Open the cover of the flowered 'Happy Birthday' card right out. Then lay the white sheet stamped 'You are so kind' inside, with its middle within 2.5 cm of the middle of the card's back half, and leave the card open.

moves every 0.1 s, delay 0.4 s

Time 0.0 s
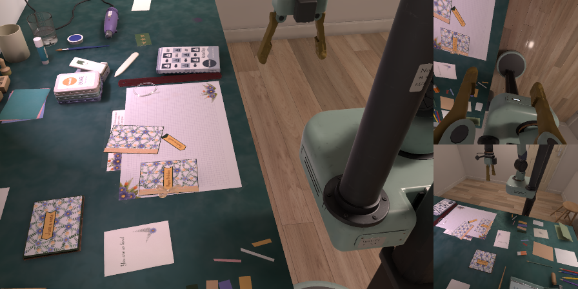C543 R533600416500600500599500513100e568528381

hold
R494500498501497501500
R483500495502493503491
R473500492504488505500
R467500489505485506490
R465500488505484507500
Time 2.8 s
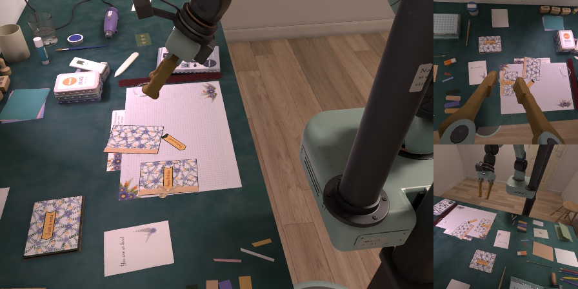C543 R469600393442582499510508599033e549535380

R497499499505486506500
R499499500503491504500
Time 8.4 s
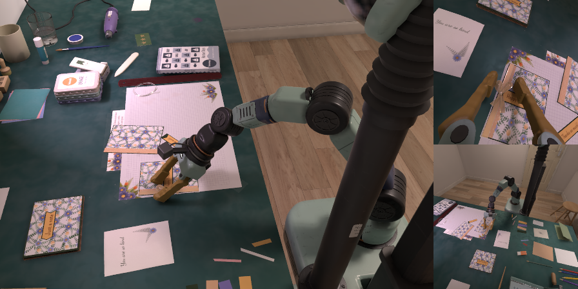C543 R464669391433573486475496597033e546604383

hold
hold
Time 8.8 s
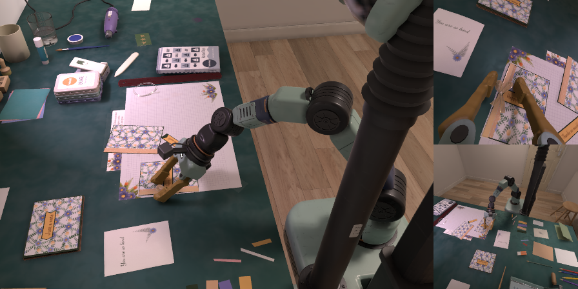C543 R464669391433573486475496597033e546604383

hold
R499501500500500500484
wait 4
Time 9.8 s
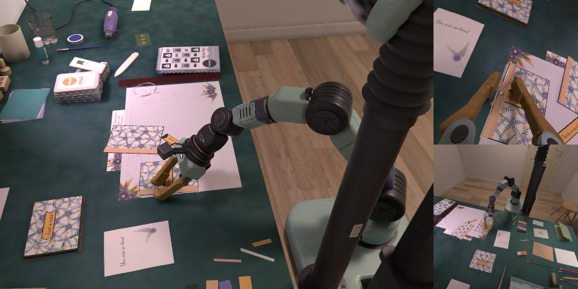C543 R463669391433573486475496597020e546604383

R500498499510499500500
R501498498514498499497
R501497498518498498500
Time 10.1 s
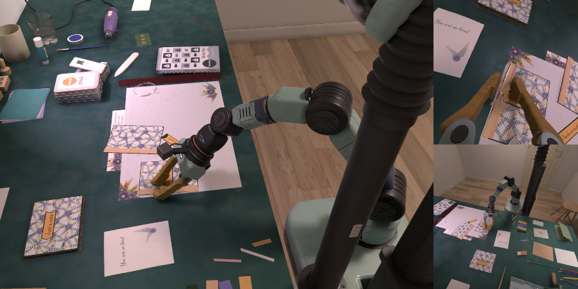C543 R463669391433573486475496597019e546604383

R501496498519497498500
R500496498519497498500
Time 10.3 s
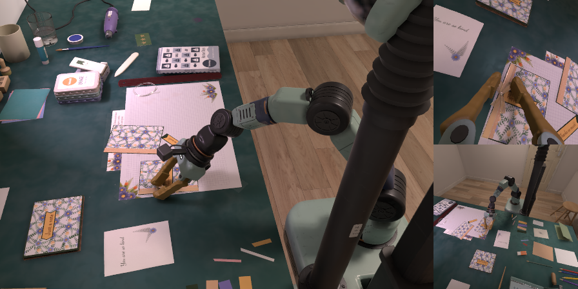C543 R463669391433574489475491596019e546604383

R501497498519497497500
R502497498519496496500
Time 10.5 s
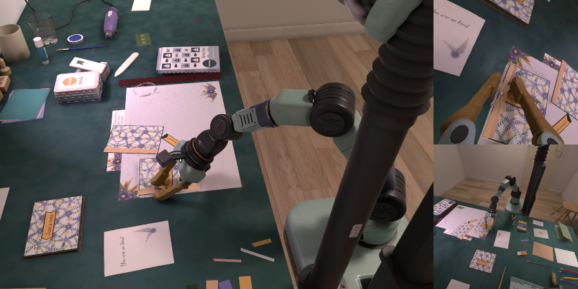C543 R464668391434575497473481594019e547603381

R503496499518496496500
R503496499518496497500
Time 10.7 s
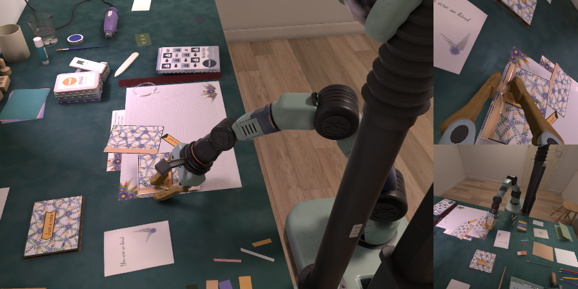C543 R464667390435576506471468590019e547602378

R503497499519496497500
R503497498519495496500
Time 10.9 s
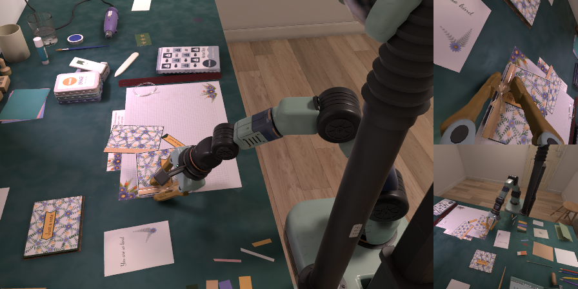C543 R464667390436576515468456584019e548601376

R503497498518494496500
R504497499518494495500
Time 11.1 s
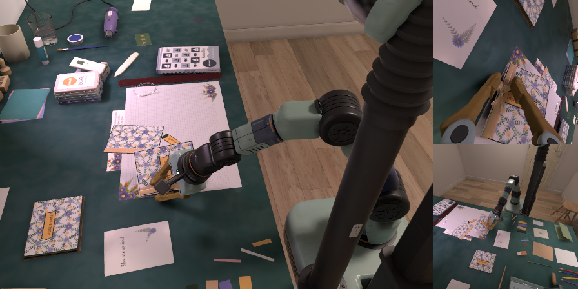C543 R464666389437575523464447577019e548601374

R505498499518494495500
R504498498517494495500
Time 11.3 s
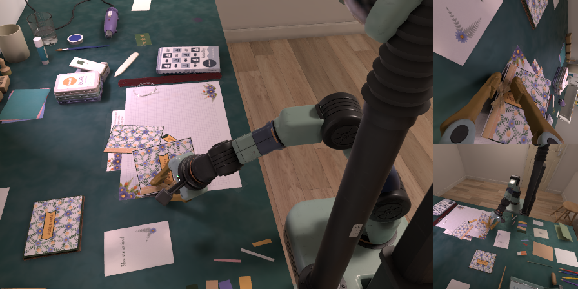C543 R465666389438572531460437567019e548601372

R504498498517493495500
R505498499517493495500
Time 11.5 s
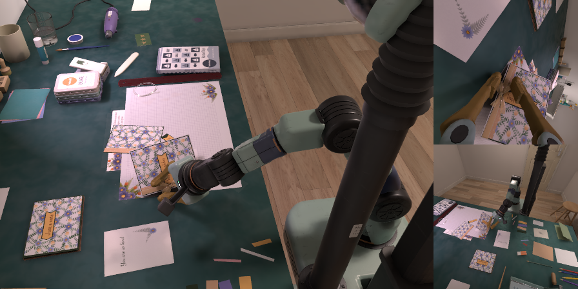C543 R466665389439569538456430556019e548601370

R505498499517492495500
R504499499517492495500
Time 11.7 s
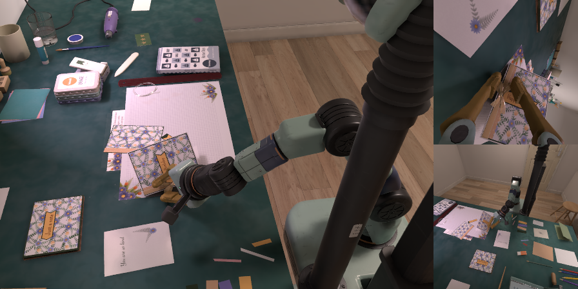C543 R467664388439566544451425545019e547601368

R504499498516491495500
R504498499516491495500
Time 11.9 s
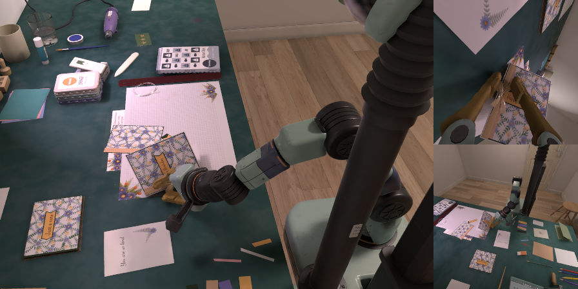C543 R468664388439562549446422532019e547602367

R504498499516491495500
R503498499515490494500
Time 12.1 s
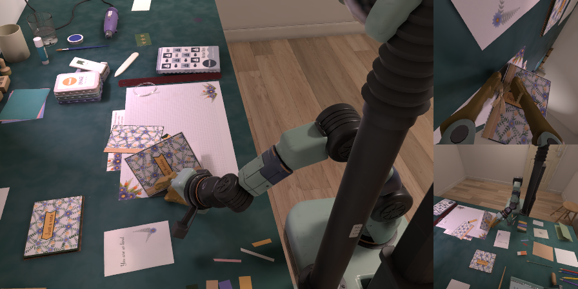C543 R469663388438558553442421519019e547602365

R503498499515490494500
R502498500515490494500
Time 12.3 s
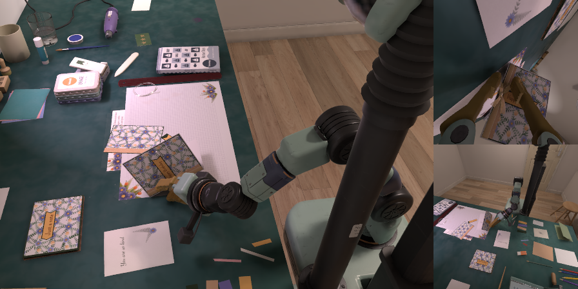C543 R469663387436554555439421506019e547602364

R502499500513491495500
R502499499510492496540
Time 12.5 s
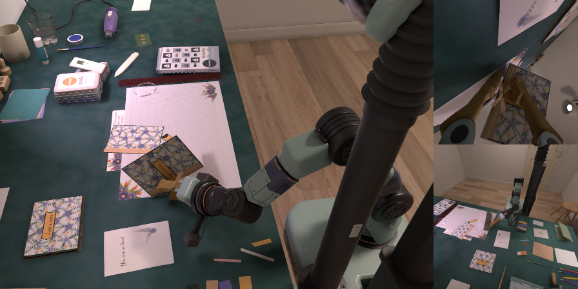C543 R470663387434549557436424492019e547602364

R501497499506495498540
R500496500502498499540
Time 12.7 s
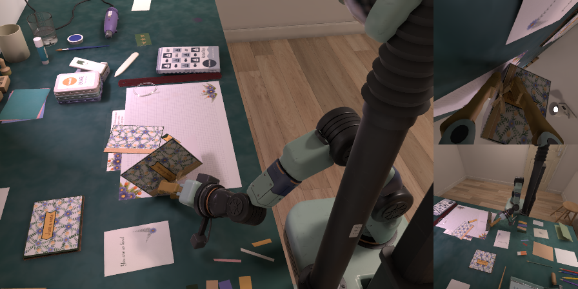C543 R471662387432546557434428479019e548602363

R500496501500500500540
R500496501500500500540
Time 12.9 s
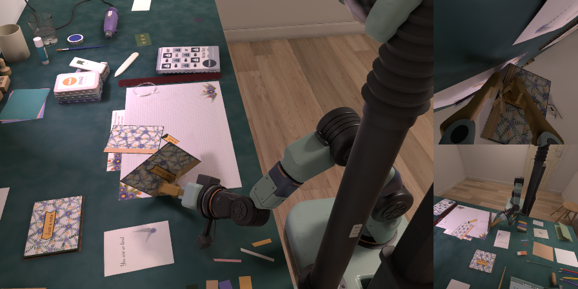C543 R471662387430543557433433468019e548602363

R501496500500500500531
R501497500
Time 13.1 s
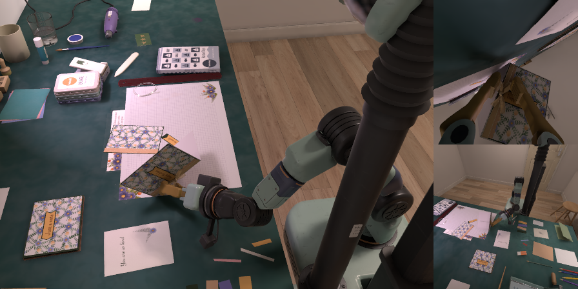C543 R471662387428542556434435463027e548601363

hold
hold
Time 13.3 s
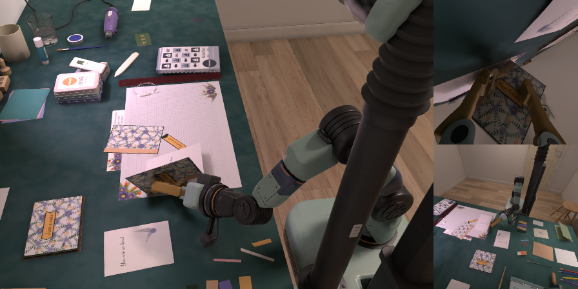C543 R471661387428542556434435463059e549601364

hold
R500500500
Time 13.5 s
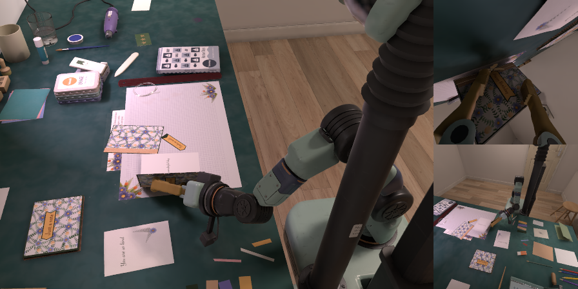C543 R471660387428542556434435463071e549601364

hold
hold
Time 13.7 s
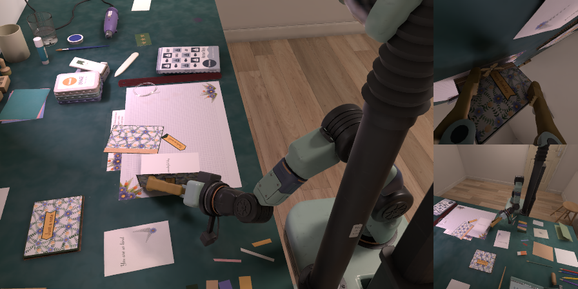C543 R471660387428542556434435463090e550600364

R500499497494503501500
R500499495489506502500
R500499493485507502500
R500499492484507502500
R500499492483508502500
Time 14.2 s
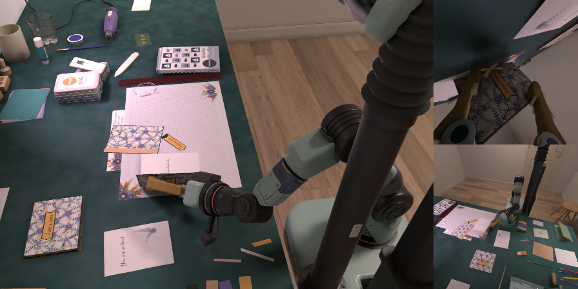C543 R471660387428542556433435463090e549601364

R499500491483508502500
R499500490483507502500
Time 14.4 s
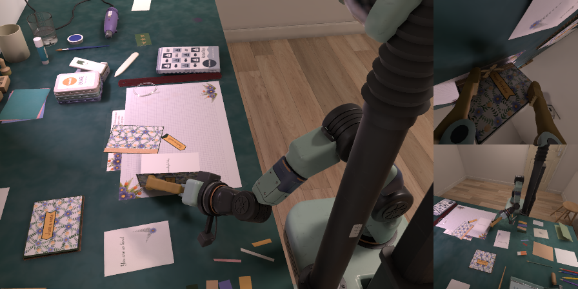C543 R471660386430545555433432472090e550600364

R499500489484507502500
R499500487484508502500
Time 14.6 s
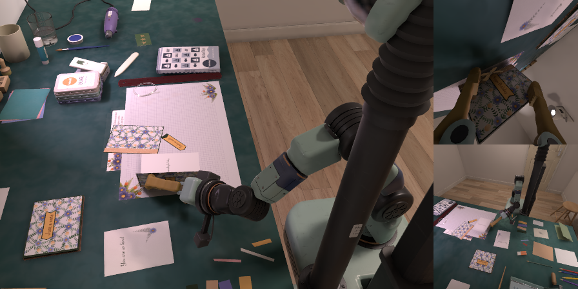C543 R471659384433551553433428484090e551600364

R498500484483508503500
R498498483483508503500
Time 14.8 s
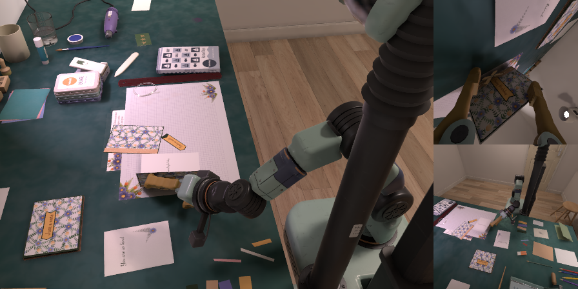C543 R471659382435557551433426497090e551599364

R497495482483508502500
R496494482484507502500
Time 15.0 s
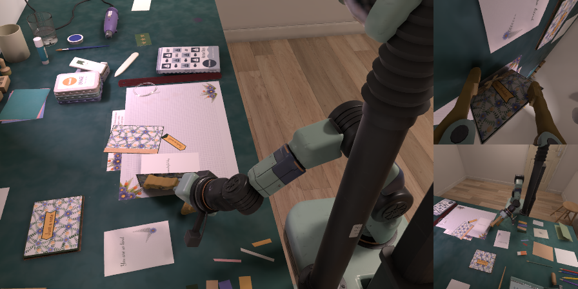C543 R471659380437562547434426509090e552599364

R495494481484507502500
R494494482483507502500
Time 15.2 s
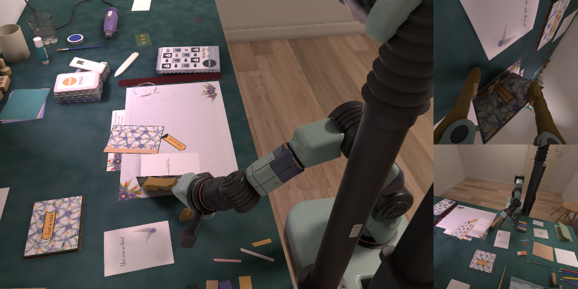C543 R470660377439566543436426523090e551599364

R493495483483508502510
R492497483483508503500
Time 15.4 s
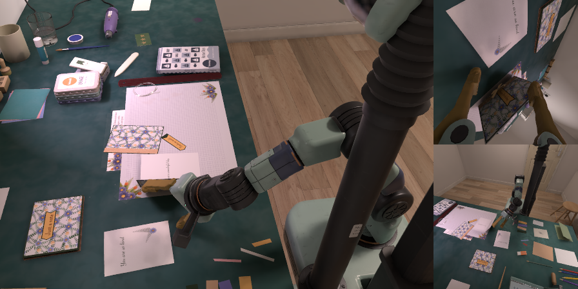C543 R470659373440571538439429535090e551599364

R492498483483507503500
R491500485483507502500
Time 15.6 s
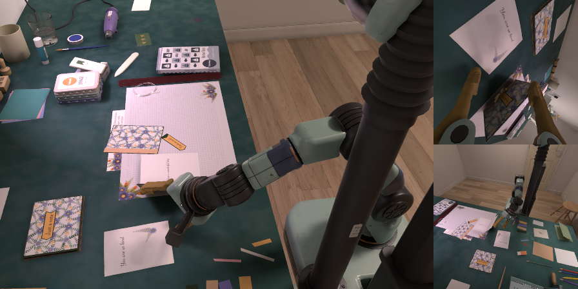C543 R469657369441574532442433547090e551600364

R490501486483508502500
R488503488484508503500
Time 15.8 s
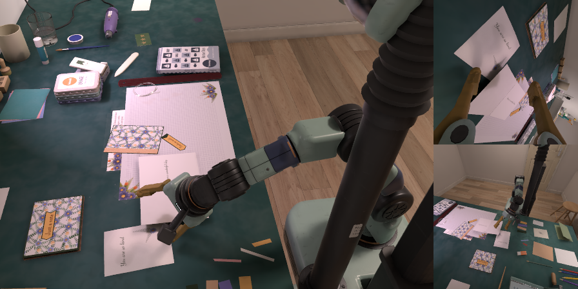C543 R468656365442577526446439558090e550600363

R488504491484507503500
R488506494483507502500
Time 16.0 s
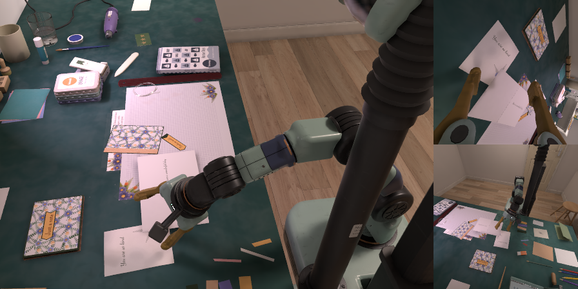C543 R466656361442579520450446568090e549601363

R488508496483508502500
R489511498483508503500
